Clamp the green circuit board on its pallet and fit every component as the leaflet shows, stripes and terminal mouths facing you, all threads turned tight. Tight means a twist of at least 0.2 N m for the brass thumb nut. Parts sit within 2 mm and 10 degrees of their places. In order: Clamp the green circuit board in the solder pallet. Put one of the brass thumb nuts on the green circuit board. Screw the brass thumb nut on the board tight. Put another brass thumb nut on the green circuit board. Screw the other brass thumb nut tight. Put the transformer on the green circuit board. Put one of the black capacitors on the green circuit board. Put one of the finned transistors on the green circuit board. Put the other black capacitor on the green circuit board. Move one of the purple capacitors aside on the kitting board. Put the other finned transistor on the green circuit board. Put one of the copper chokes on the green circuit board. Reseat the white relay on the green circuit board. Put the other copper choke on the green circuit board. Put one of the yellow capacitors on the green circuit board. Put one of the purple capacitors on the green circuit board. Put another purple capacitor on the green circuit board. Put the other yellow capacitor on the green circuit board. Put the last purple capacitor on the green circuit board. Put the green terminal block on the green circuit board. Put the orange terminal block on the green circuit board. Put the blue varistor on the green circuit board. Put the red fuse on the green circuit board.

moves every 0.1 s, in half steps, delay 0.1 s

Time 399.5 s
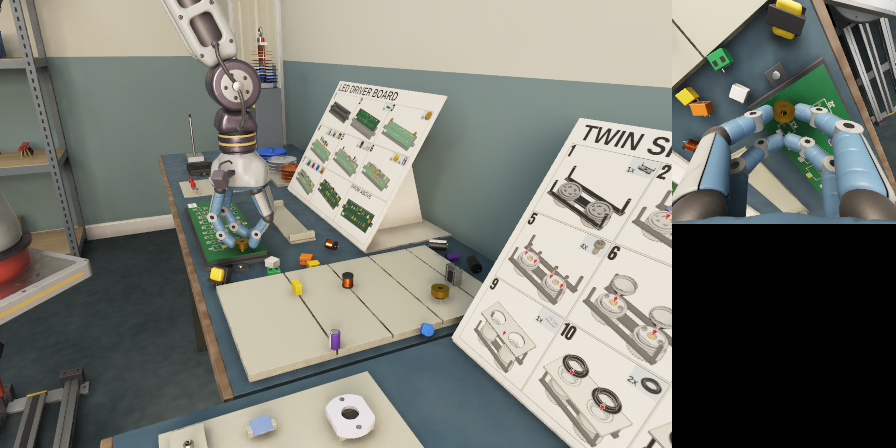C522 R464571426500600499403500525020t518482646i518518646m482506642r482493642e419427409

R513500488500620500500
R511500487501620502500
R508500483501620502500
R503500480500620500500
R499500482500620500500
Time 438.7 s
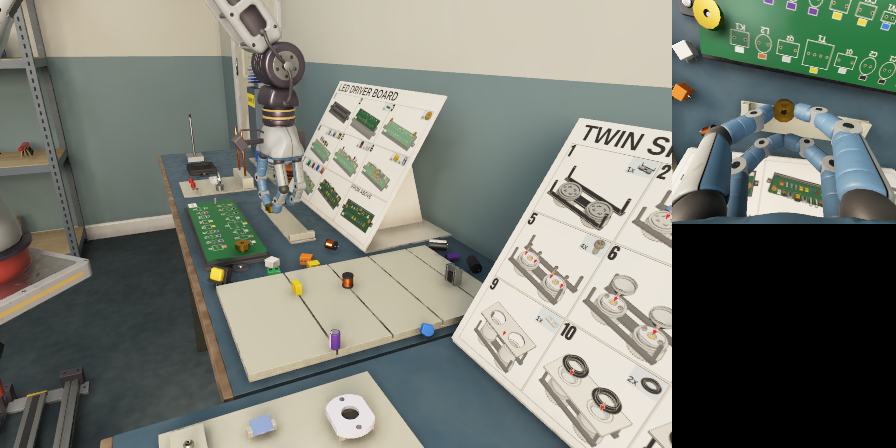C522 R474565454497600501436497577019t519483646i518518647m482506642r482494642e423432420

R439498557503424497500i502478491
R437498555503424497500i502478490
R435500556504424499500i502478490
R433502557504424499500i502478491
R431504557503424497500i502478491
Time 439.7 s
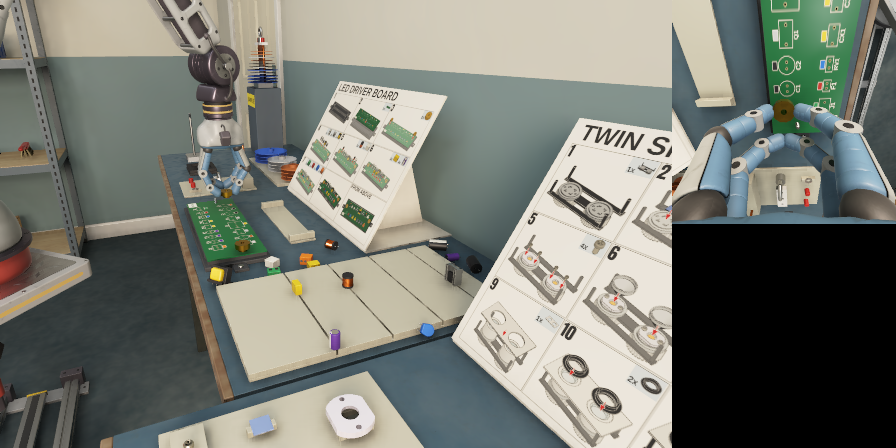C522 R439567484498600502412499453019t519482646i518518646m482506642r482494642e405430435

R463504529502472499500i502478491
R474502520502484499500i503478491
R488502510i503478491
R499500502501498502500i503478491
Ri503478491
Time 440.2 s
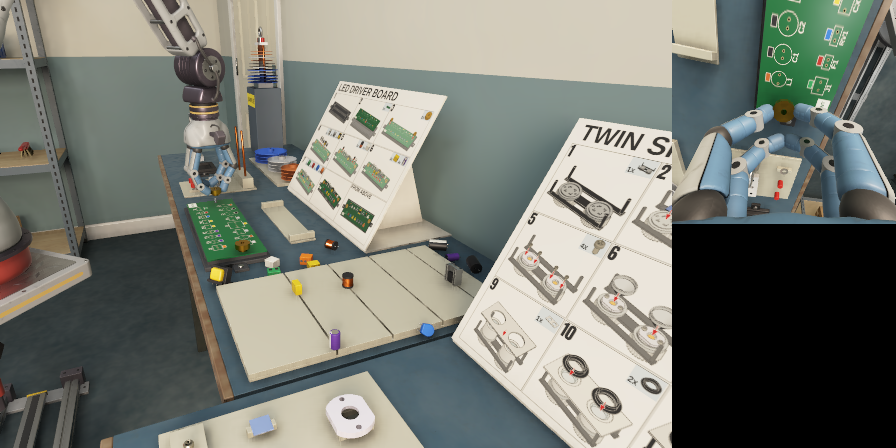C522 R433567488498600503419500441019t519483646i518518646m482506642r482494642e403430437

R500500500500500500500i503478491
R500500500t499515494i503478491
Ri503478491
Ri503478491
Ri503478491
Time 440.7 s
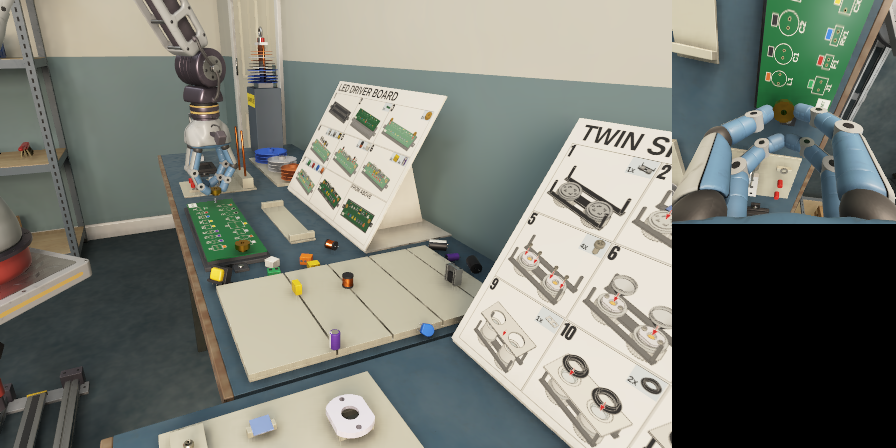C522 R433567488498600503419500441019t518482646i518518646m482506642r482494642e403430437

Ri503478491
Ri503478491
R499502498i503478491
R498506499498500499500i503478491
R497510497i503478491
R498508499i503478491
R499506498i503478491
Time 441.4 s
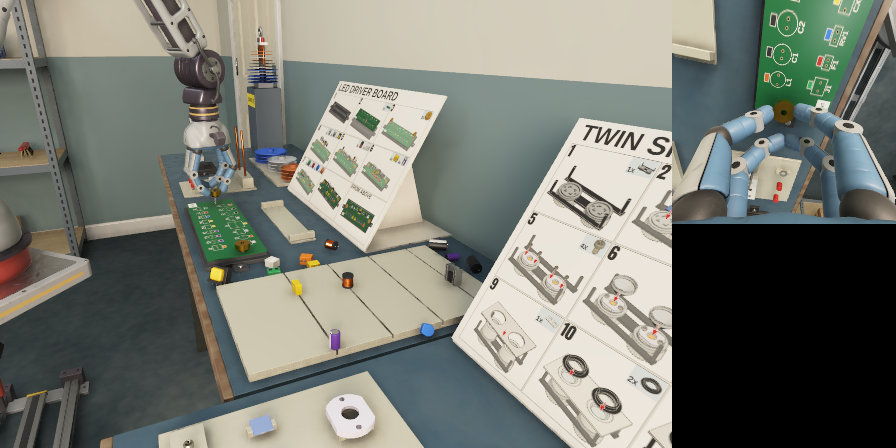C522 R433569488498600502419500441019t517482646i518518646m482506642r482494642e403431438

R500506500i503478491
R500508500i503478491
R500508500t501515494i502478491
R500508500i502478491
R500506500i502478491
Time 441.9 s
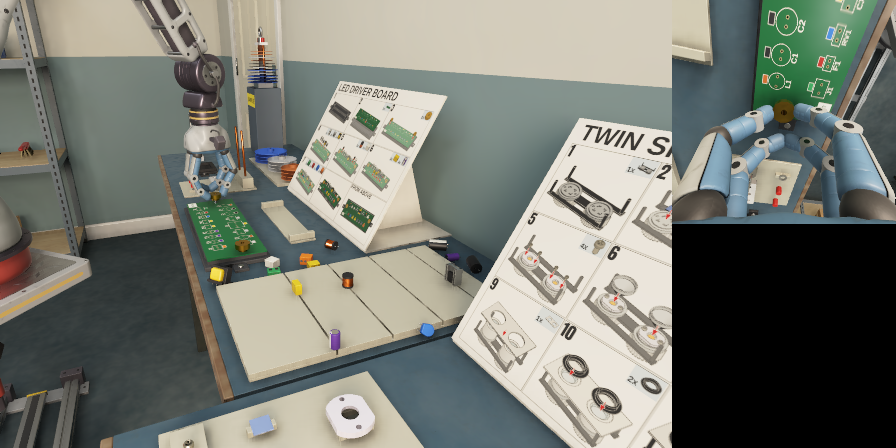C522 R433570488498600502419500441019t518482646i518518646m482506642r482494642e404432439

R500504500i502478491
Ri502478491
Ri502478491
Ri502478491
Ri502478491
Ri502478491
Ri502478491
R502502499500510500500i502478491
R509500502500554500500i503478491
R514500504500596500500i503478491
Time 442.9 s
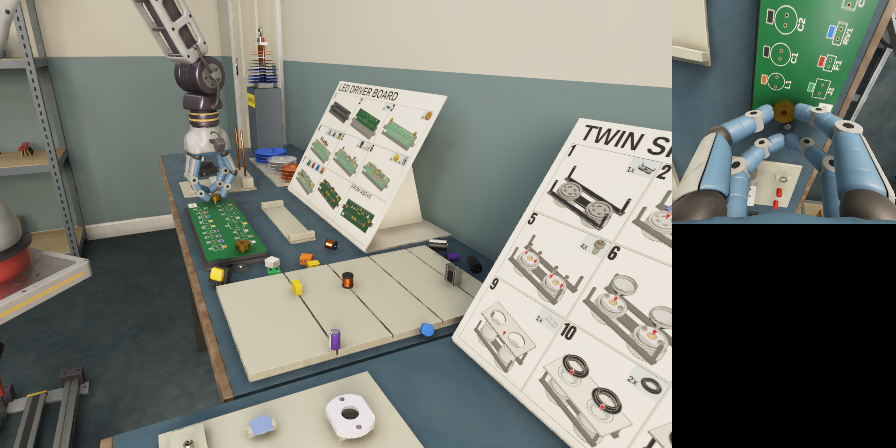C522 R433571488498600502415500447019t518482646i518518646m482506642r482494642e404432440

R517500501501616502500i503478491
R518500499502622501500i503478491
R519500495502622499500i503478491
R516500491500622500500i503478491
R513500488500622500500i503478491
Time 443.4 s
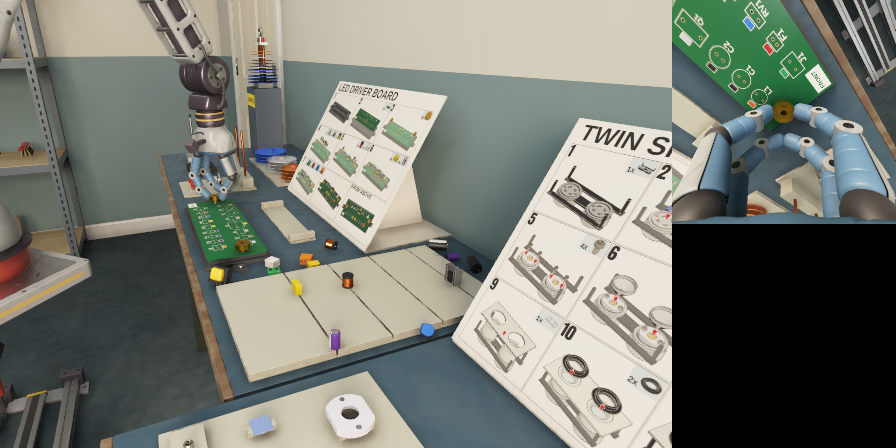C522 R438571488501600503412500547019t518483646i518518646m482506642r482494642e405432439

R510500485500622500500i503478491
R507500481500620500500i503478491
R503500480502620499500i503478491
R499500482502620499500i503478491
R495500483500620500500i503478491
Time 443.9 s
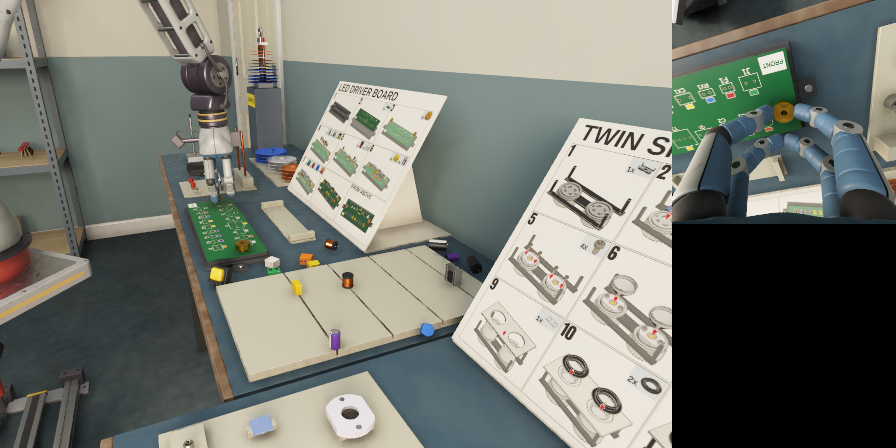C522 R440571484504600500502499600019t518483646i518518646m482506642r482494642e406431438

R491500484501620502500i503478491
R489500484501620502500i503478491
R486500487500620500500i503478491
R483500492500620500500i503478491
R482500497502620499500i503478491
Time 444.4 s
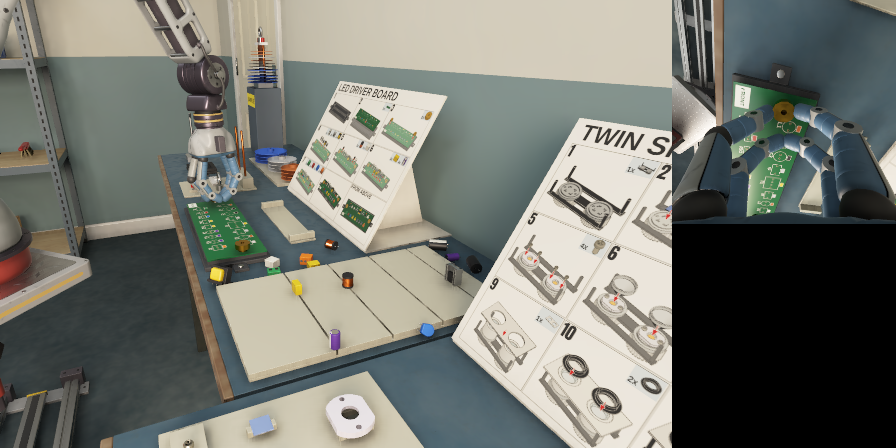C522 R437571480502600497590500544019t518483646i518518647m482506642r482494642e405431437

R481500499502620499500i503478491
R483500505502620499500i503478491
R484500509500620500500i503478491
R486500510501622502500i503478491
R487500514502622501500i503478491
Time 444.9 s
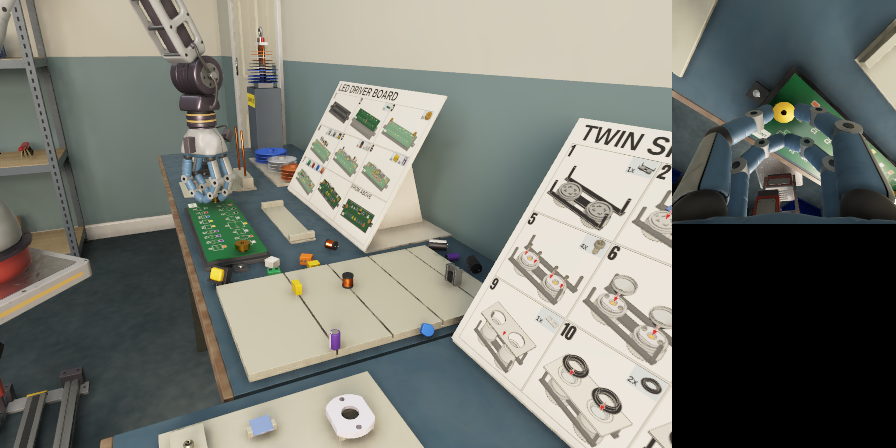C522 R433571481499600496580499440019t518483646i518518646m482506642r482494642e403431438

R492500517502620499500i503478491
R497500518500620500500i503478491
R499500519500620500500i503478491
R502500516500608500500i503478491
R503500510500566500500i503478491
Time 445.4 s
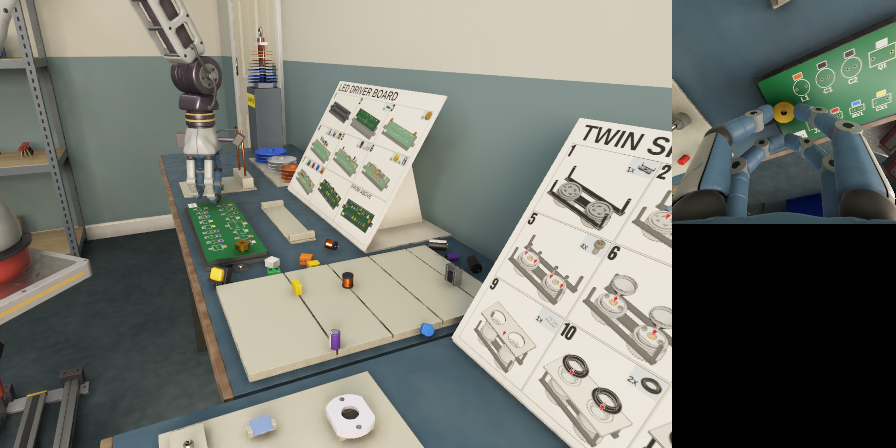C522 R431571485497600499483499401019t518483646i518518647m482506642r482494642e403431439

R501500504500524500500i503478491
Ri503478491
Ri503478491
Rt500511496i502484494m500493497r500507497
Rt500503499i501495499m500498499r500502499
Rt500499500i500501500m500501500r500499500
hold
Rt500499500m500501500r500499500
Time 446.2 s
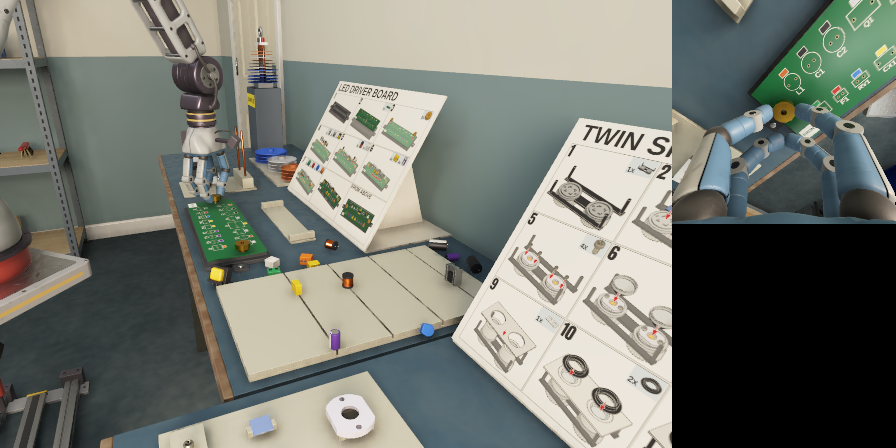C522 R431571486497600500465499406024t518480647i518520647m482508642r482493642e403431439

R500502500i500501500m500501500r500499500
Rt500497500i500503500m500503500r500497500
hold
Rm500504501r500496501
Rt500501500i500499500m500508503r500492503
R499500498500490500500t500501500i500499500m500509503r500491503
R500500492500450500500m500508503r500492503
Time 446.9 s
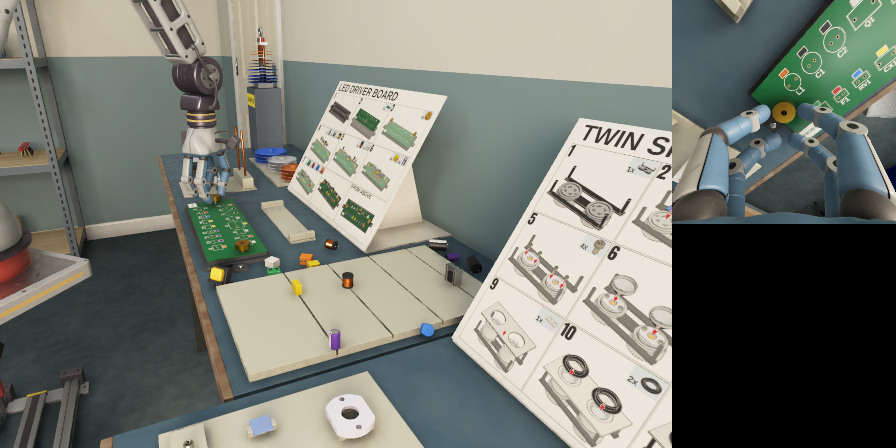C522 R431571486497600500465499406028t518478647i518522647m482514644r482486644e403431439

R498500486500410500500
R499500484500392500500m500503501r500497501
R501500483500388500500
R506500484499388498500
R511500487499388498500m500501500r500499500
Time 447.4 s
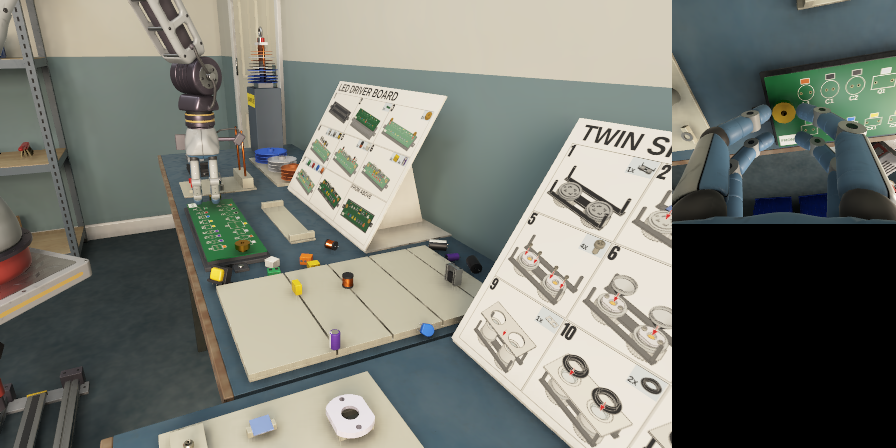C522 R431571483497600498538499407027t518479647i518522647m482521646r482479646e403431438

R513500488500388500500
R514500490500388500500
R515498494500388500500
R516500498500388500500
R517500501500386500500
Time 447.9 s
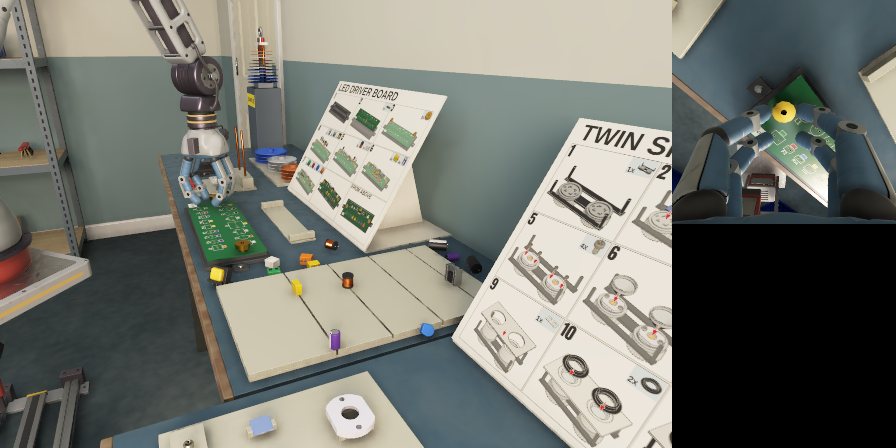C522 R435571480500600497599500484027t518479647i518522647m482521646r482479646e404430437

R518500505500386500500
R517500508500388500500
R513500511500388500500
R510500514500388500500
R508500514500388500500
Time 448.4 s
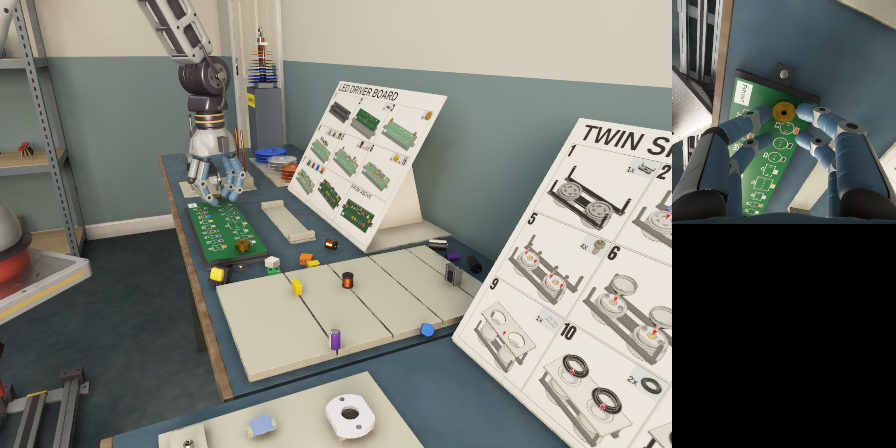C522 R439571482501600499556500583027t518479647i518522647m482522646r482479646e406431438

R504500515498388501500
R501500516498388501500
R497500518500386500500
R494500516500386500500
R492500515498388501500
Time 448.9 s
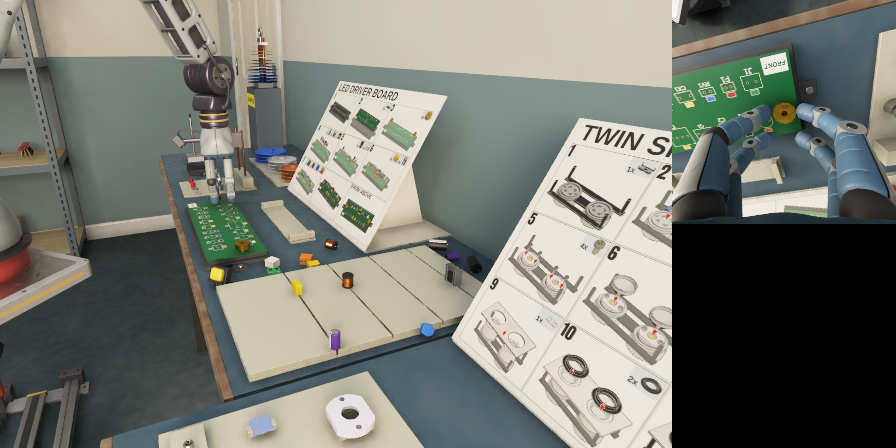C522 R439571486501600500458500591027t518479647i518522647m482522646r482479646e406433439

R489500513498388501500
R486500510500388500500
R483500507500388500500
R482500503498388499500
R483500499498388499500
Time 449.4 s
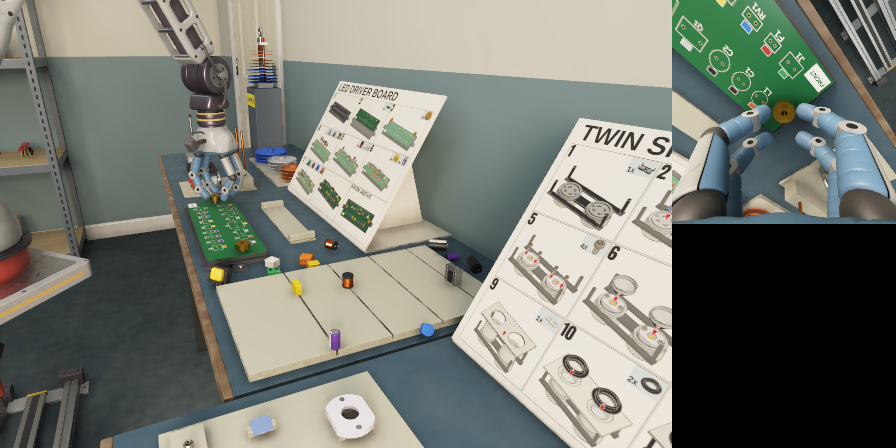C522 R436571489500600500401500511027t518479647i518522647m482522646r482479646e405433441

R484500496498388501500
R486500494500398500500
R491500496500436500500
hold
hold
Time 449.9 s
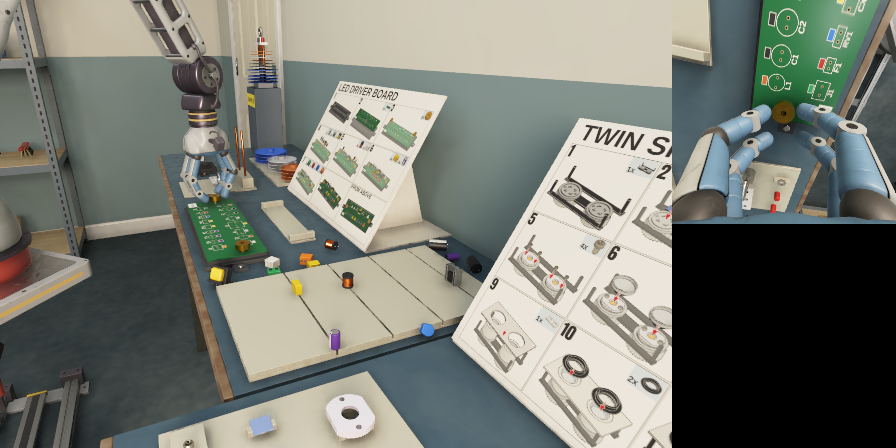C522 R433571488500600500423500437027t518479647i518522647m482522646r482479646e403432440

hold
Rt500503500i500497500m500498500r500502500
Rt500506500i500494500m500495500r500505500
hold
Rt500501499i500498499m500498500r500502500
Rt500505498i500493497m500496498r500504498
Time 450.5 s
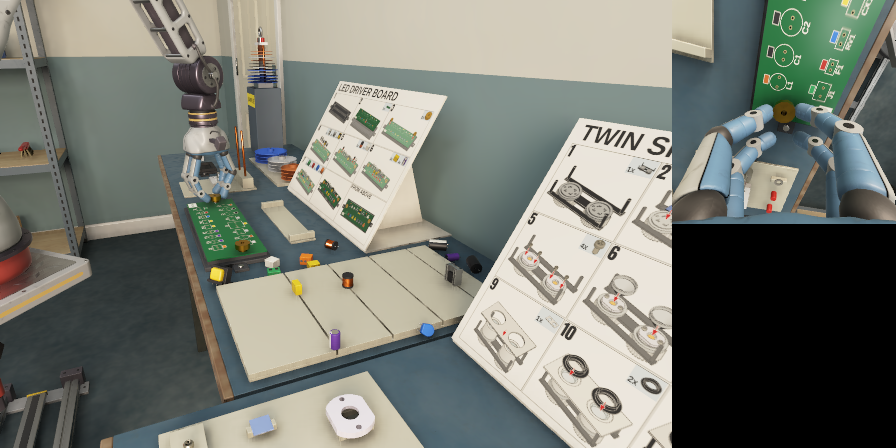C522 R433571488500600500422500437022t518481647i518520647m482517646r482483646e403432440

Rt500509496i500487495m500491496r500509496
R502500499500510500500t500512496i500484494m500488495r500512495
R507500504500552500500
R514500506500596500500i500484494
R518500505500616500500
R519500501500620500500
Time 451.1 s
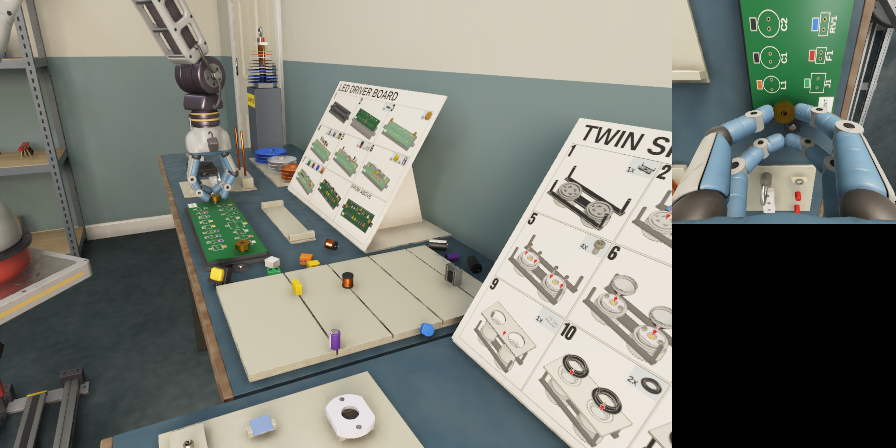C522 R435571488500600499402500479020t518483647i518519647m482507642r482493642e404433441

R518500497502620499500
R517500493502620499500
R516500489500620500500
R513500486501620502500
R508500483502620499500
